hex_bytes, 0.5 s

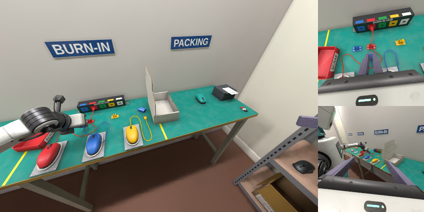R 311 164 110, -90 18 39, 43 26 86, 128. L -398 429 377, -19 77 60, 95 0 31, 14. Camera 1279, 0 63 78, 100 0 0

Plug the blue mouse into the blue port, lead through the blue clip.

800800800800800800000A2450A9EF800800800FFC
